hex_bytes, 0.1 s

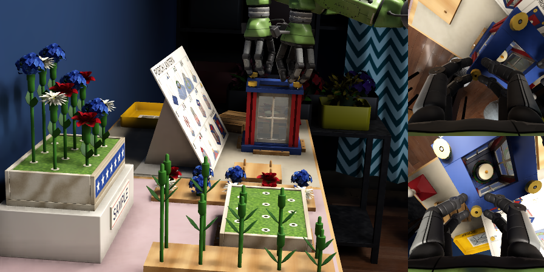R 171 327 1945, 6 100 -4, -48 -1 -87, 29, tips 19 -22 147, 18 23 147, -18 22 147, -18 -22 147. L 251 325 1813, -6 100 -3, -49 0 87, 14, tips 18 16 145, 18 -14 144, -18 -14 144, -18 12 143. Base. Camera 537, 1 26 96, 100 -3 0

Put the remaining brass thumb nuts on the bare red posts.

7FE7D27FE82B803535C478008008008008008008008008008008008007F97D080182E7FF536C398008008008008008008007F380580080F807800800800
